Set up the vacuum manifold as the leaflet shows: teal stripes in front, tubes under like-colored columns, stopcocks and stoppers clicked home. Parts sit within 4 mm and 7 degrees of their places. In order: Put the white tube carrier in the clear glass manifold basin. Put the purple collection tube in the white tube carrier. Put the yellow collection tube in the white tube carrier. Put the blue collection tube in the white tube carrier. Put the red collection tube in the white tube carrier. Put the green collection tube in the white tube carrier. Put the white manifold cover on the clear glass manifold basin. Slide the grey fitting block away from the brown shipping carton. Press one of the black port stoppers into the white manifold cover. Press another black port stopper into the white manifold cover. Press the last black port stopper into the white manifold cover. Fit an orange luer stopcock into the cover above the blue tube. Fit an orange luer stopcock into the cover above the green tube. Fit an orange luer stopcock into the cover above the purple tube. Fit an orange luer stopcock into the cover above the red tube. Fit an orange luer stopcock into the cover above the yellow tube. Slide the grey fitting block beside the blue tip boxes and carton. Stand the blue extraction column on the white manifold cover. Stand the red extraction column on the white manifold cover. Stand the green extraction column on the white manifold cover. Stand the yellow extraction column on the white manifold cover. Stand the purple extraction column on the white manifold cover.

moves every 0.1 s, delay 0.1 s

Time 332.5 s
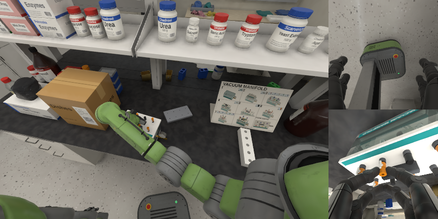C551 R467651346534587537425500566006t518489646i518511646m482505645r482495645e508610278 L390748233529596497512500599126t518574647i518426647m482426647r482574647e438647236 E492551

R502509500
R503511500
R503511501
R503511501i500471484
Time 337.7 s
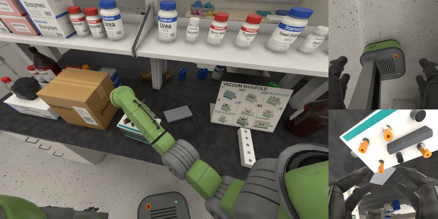C551 R487646359529593524436501577064t519460647i518539647m482539647r482461647e517607287 L390747233529596497512500599126t518574647i518426647m482426647r482574647e438648236 E492551

R552515535493511509500t500483500i500518500m500519500r500481500
R551515535494511509500t500483500i500518500m500519500r500481500
R551515535495511509500t500486500i500515500m500515500r500485500e523500527
R552515536496511510500i500510499e525496529
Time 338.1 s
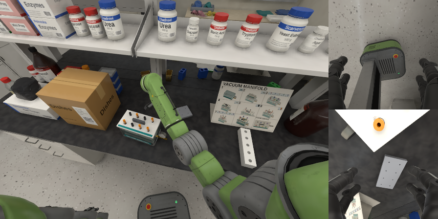C551 R506652371521597511447501585103t519440647i518559647m482559647r482440647e527608298 L390747233529596497512500599126t518574647i518426647m482426647r482574647e438648236 E492551

R552515536496511510500m500504499
R552514537496511510500t500498500
R551512537497510510500
R548510536498509509500
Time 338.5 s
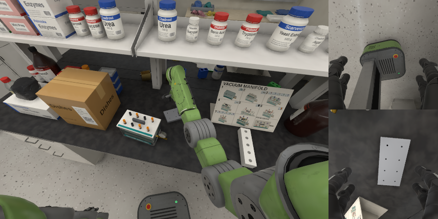C551 R529659389506600501463501593117t519434647i518566646m482565646r482435647e537604312 L390747233529596497512500599126t518574647i518426647m482426647r482574647e438647236 E492551

R542506530500506506500
R533502523501503503500
R519500512
hold
